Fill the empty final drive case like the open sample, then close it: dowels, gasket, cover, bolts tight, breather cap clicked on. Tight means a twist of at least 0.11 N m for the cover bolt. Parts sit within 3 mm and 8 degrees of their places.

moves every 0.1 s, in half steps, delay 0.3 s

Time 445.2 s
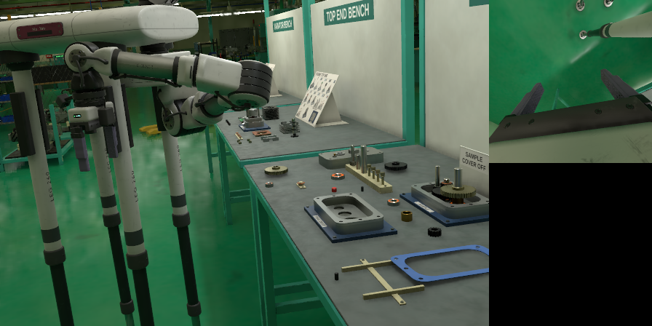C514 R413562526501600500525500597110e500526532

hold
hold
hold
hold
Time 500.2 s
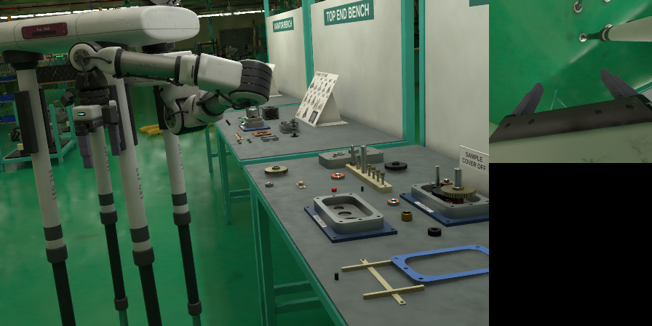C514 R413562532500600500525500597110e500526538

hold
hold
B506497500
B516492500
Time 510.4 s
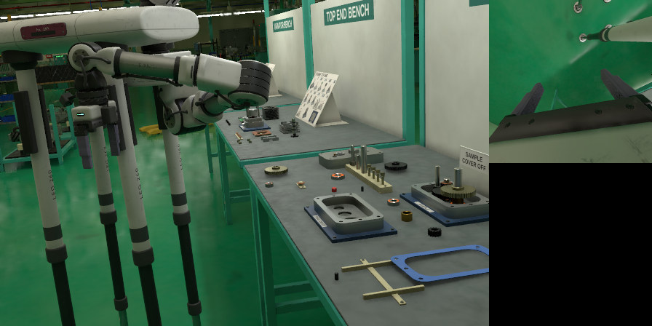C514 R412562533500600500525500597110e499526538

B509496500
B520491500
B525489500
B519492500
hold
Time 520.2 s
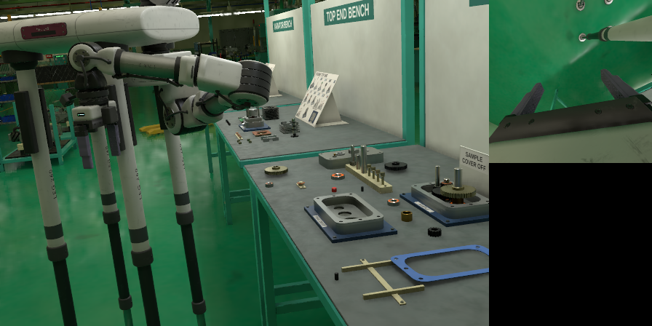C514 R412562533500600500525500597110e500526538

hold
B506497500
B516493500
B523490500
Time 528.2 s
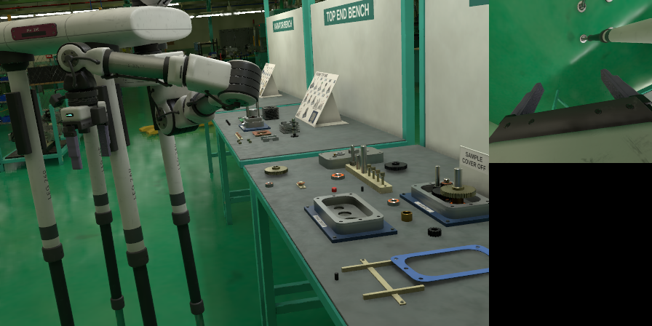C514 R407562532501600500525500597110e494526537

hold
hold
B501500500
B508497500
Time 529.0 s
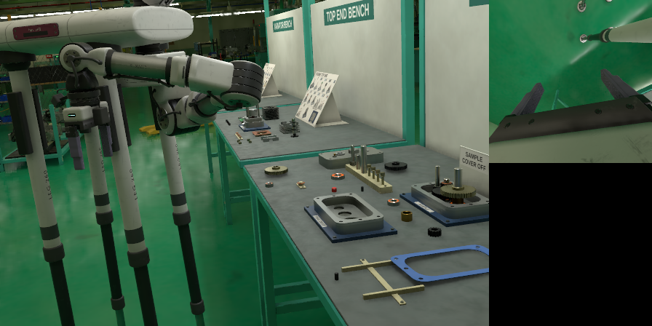C514 R409562530501600500525500597110e498526535

hold
hold
hold
hold
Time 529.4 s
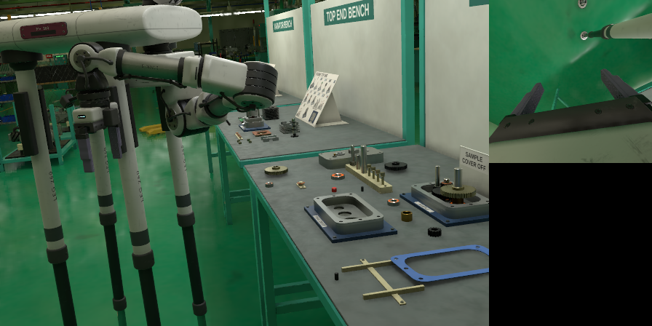C514 R415562526500600500525500597110e502526531

hold
hold
hold
B499500500
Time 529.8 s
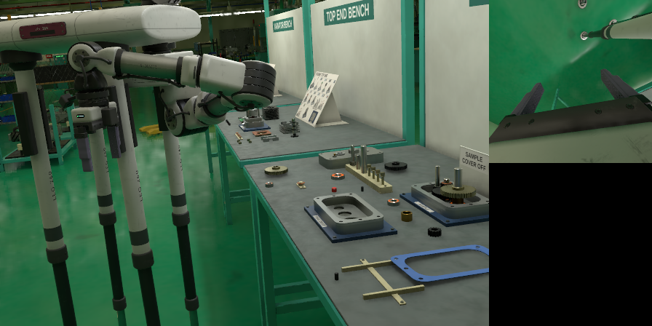C514 R414562526500600500525500597110e501526532

B492504500
B482509500
B477512500
B482509500
hold
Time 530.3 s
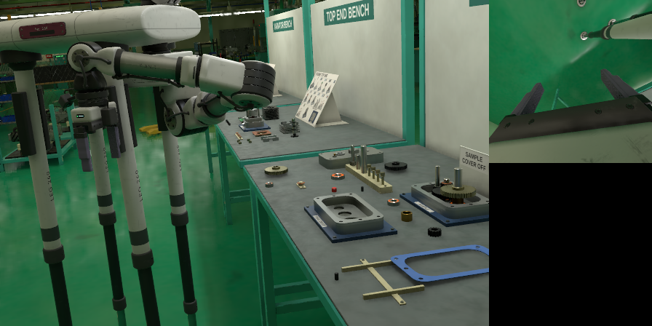C514 R413562527500600500525500597110e499526534

hold
hold
hold
hold
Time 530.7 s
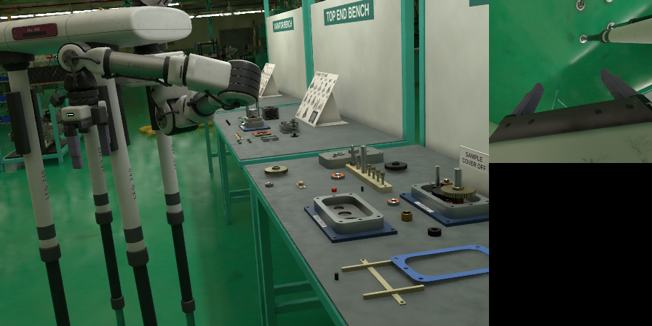C514 R407562533501600500525500597110e494526538

hold
hold
hold
hold
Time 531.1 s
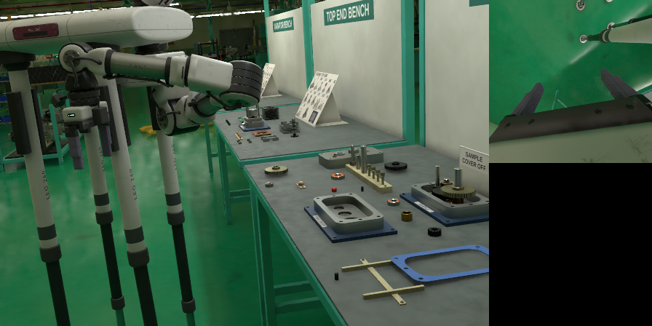C514 R408562532500600500525500597110e495526537

B507497500
B518492500
B524488500
B520490500
hold
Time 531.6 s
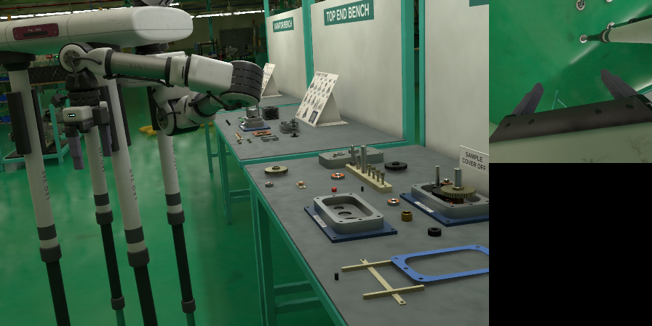C514 R409562531501600500525500597110e498526535

hold
hold
hold
hold
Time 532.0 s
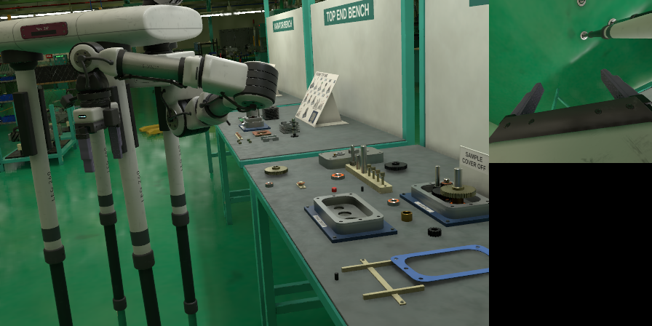C514 R415562525500600500525500597110e502526531

hold
hold
hold
hold
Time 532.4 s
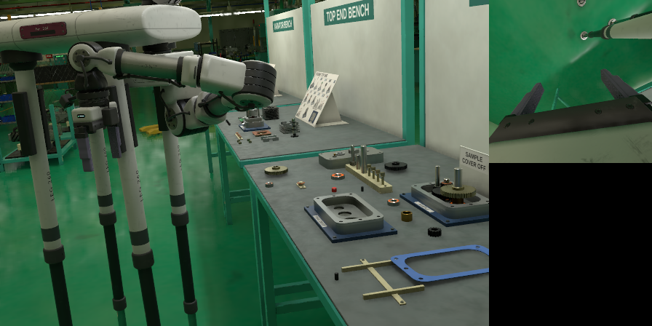C514 R415562526500600500525500597110e502526531

B494503500
B484508500
B477511500
B480510500
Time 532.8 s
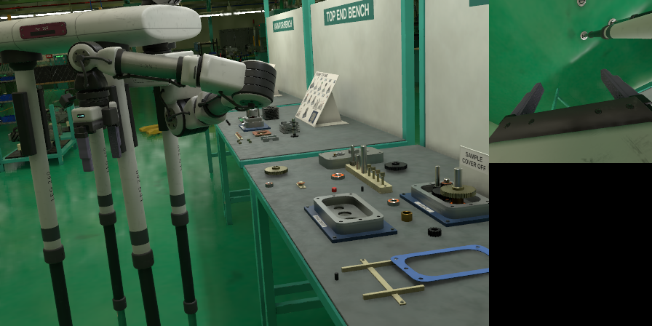C514 R415562526500600500525500597110e502526531

hold
hold
hold
hold
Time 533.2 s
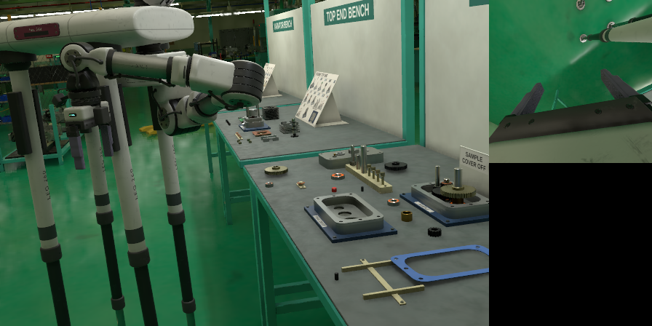C514 R407562533501600500525500597110e495526538

hold
hold
hold
hold
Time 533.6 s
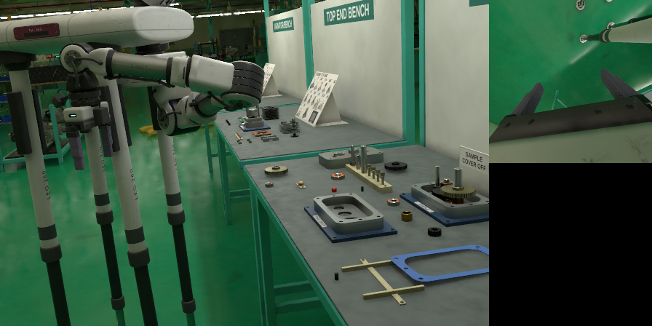C514 R408562532500600500525500597110e495526537

hold
B505497500
B514492500
B521488500
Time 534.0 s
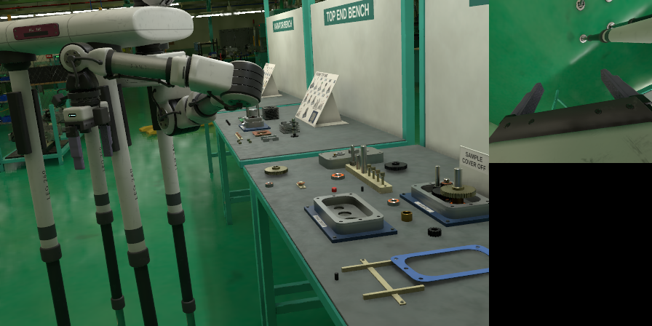C514 R408562532500600500525500597110e495526537

B520489500
hold
hold
hold
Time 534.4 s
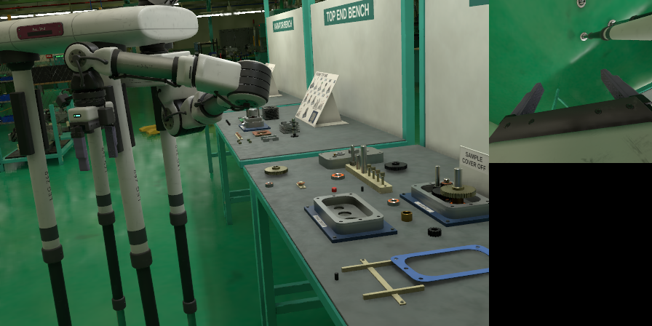C514 R413562527500600500525500597110e499526533

hold
hold
hold
hold
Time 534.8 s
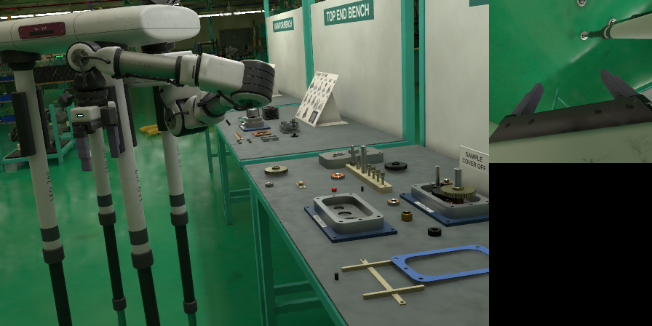C514 R414562526500600500525500597110e501526531

hold
hold
B496502500
B487507500
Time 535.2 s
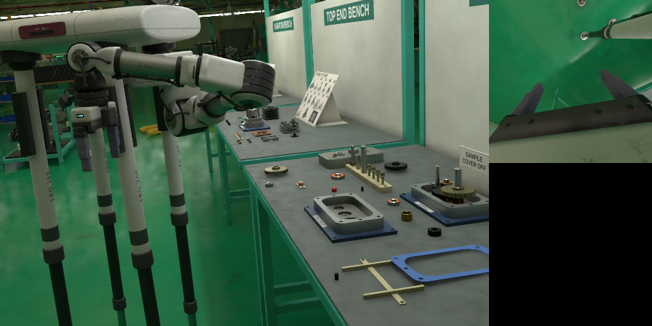C514 R414562526500600500525500597110e501526531

B480511500
B481511500
B490505500
hold
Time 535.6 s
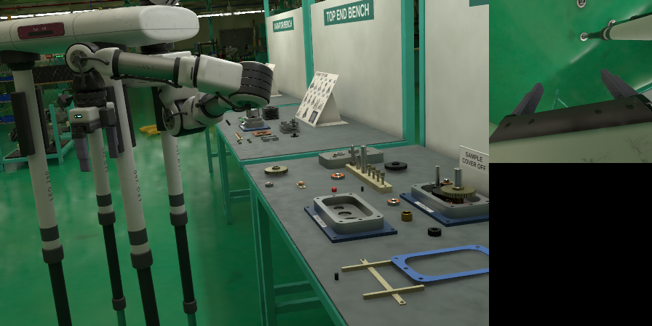C514 R412562528500600500525500597110e499526533

hold
hold
hold
hold
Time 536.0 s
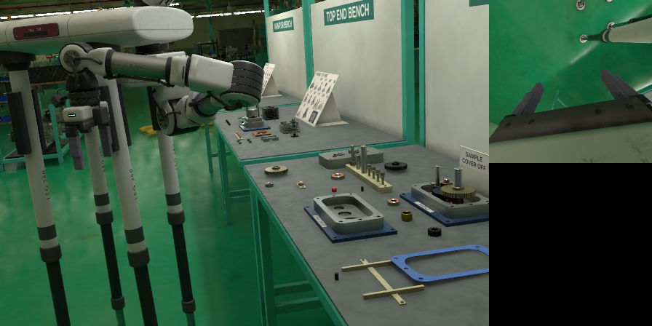C514 R408562531500600500525500597110e495526537

hold
hold
hold
B504498500
